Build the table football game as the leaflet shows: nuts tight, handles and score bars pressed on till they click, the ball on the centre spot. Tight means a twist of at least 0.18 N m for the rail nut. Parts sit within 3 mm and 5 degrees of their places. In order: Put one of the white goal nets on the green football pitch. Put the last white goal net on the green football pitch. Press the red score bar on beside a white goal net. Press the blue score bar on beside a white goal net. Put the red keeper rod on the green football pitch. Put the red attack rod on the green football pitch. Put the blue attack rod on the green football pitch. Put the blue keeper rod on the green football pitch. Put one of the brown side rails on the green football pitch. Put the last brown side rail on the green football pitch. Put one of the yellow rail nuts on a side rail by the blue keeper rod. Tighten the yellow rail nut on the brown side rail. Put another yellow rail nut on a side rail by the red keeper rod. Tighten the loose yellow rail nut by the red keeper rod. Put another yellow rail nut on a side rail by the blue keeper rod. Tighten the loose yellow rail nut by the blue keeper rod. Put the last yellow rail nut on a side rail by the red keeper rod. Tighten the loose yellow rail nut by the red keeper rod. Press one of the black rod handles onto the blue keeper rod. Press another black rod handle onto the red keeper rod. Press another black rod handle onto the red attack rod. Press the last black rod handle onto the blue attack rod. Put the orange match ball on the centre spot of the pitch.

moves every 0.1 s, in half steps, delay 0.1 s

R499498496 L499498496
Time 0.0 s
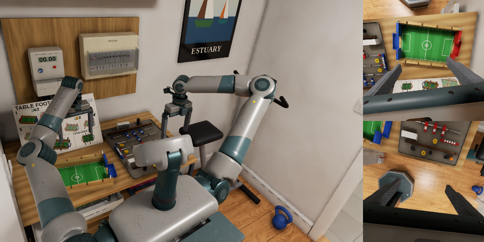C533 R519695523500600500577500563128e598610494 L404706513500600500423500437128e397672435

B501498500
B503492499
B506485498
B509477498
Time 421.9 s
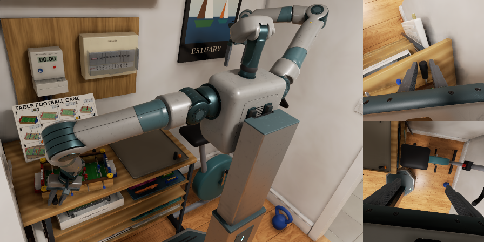C533 R599636632500600500582500557128e675551597 L395758457462592503414466461034e435627406

hold
hold
hold
hold
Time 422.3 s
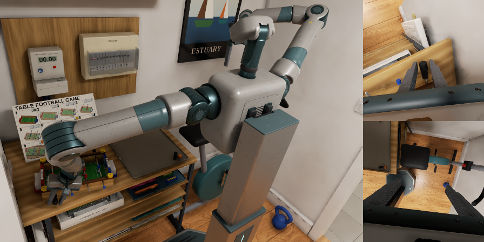C533 R599636632500600500582500557128e675551597 L395758457462592503414466461034e435627406

hold
hold
hold
hold
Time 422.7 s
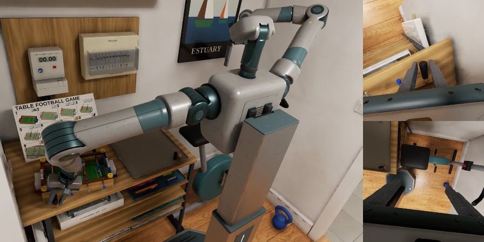C533 R599636632500600500582500557128e675551597 L395758457462592503414466461034e435627406

hold
hold
hold
hold
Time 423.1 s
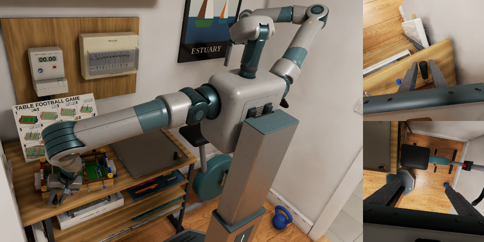C533 R599636632500600500582500557128e675551597 L395758457462592503414466461034e435627406

hold
hold
hold
hold
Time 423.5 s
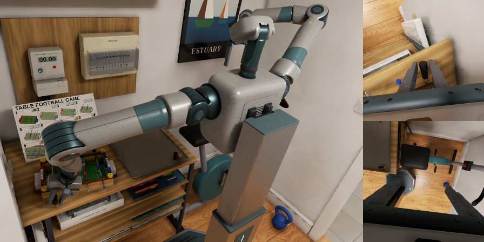C533 R599636632500600500582500557128e675551597 L395758457462592503414466461034e435627406

hold
hold
hold
hold
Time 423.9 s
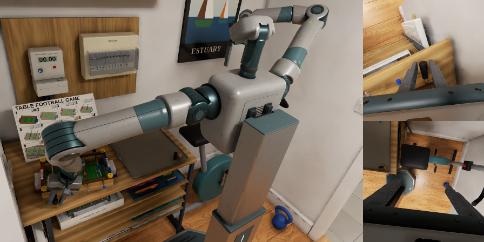C533 R599636632500600500582500557128e675551597 L395758457462592503414466461034e435627406

hold
hold
hold
hold
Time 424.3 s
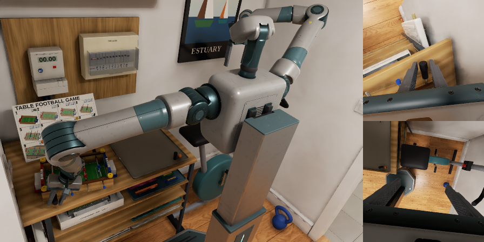C533 R599636632500600500582500557128e675551597 L395758457462592503414466461034e435627406

hold
hold
hold
hold
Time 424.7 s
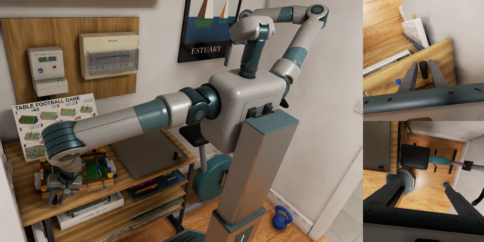C533 R599636632500600500582500557128e675551597 L395758457462592503414466461034e435627406

hold
hold
hold
hold
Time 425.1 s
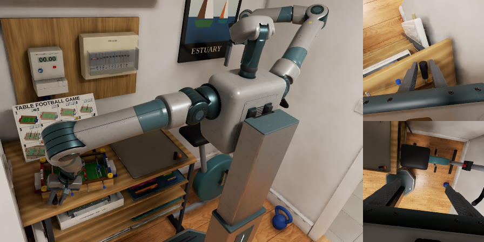C533 R599636632500600500582500557128e675551597 L395758457462592503414466461034e435627406

hold
hold
hold
hold
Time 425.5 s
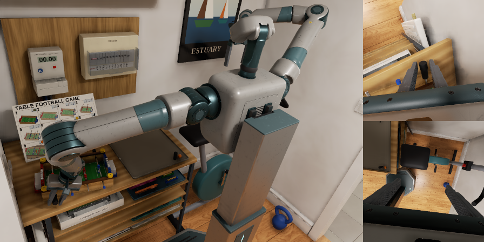C533 R599636632500600500582500557128e675551597 L395758457462592503414466461034e435627406

hold
hold
hold
hold
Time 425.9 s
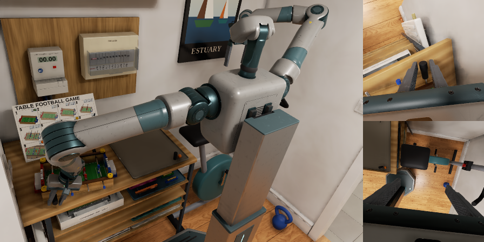C533 R599636632500600500582500557128e675551597 L395758457462592503414466461034e435627406

hold
hold
hold
hold
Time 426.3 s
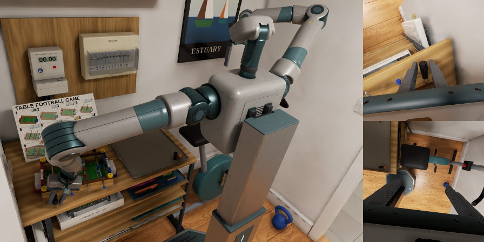C533 R599636632500600500582500557128e675551597 L395758457462592503414466461034e435627406

hold
hold
hold
hold
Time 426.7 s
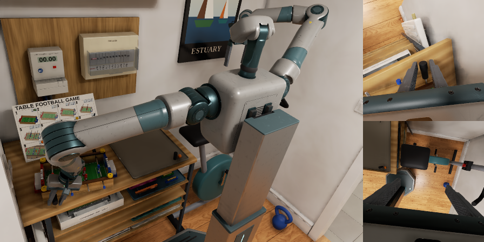C533 R599636632500600500582500557128e675551597 L395758457462592503414466461034e435627406

hold
hold
hold
hold
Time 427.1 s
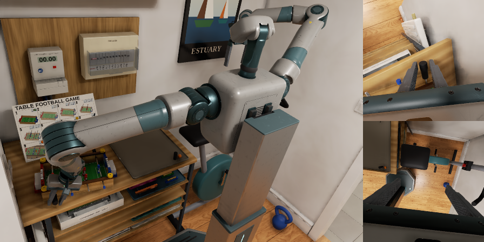C533 R599636632500600500582500557128e675551597 L395758457462592503414466461034e435627406

hold
hold
L506482501
L513464504
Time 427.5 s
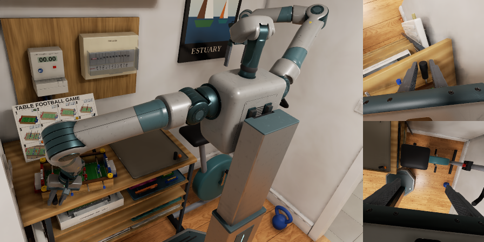C533 R599636632500600500582500557128e675551597 L395758457462592503414466461034e435627406

L524440509498498500500
L537426515498494498500
L557424530491482495500
L582432544486468488500
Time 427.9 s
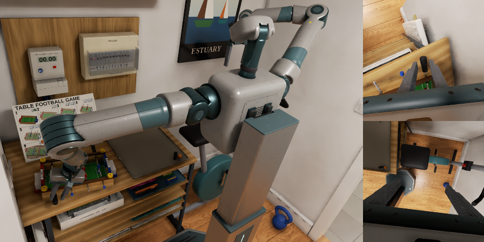C533 R599636632500600500582500557128e675551597 L398749458462593501415466460034e435621405

L608448560479450479500
L631460573473438470500
L646472583470430462500e484658567
L655478589471426458506
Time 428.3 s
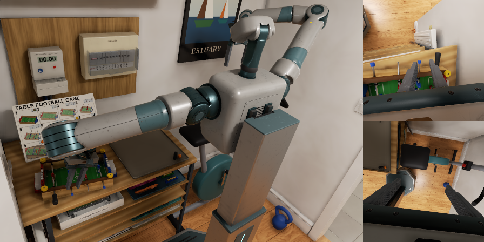C533 R599636632500600500582500557128e675551597 L415740468475595482425470441034e434628407

L656484595475424453500
L659488599479422453500
L660490603482420450500
L660492607488420447500
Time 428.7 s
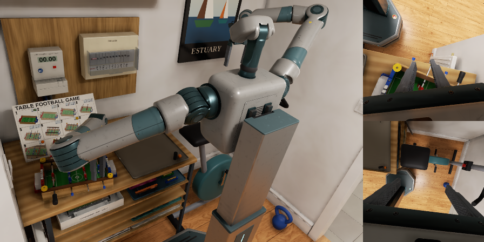C533 R599636632500600500582500557128e675551597 L440738484511594466450476417040e432652421

L657496611494420446500
L655498614500420447500
L652502618506418446500
L650502621510418448500
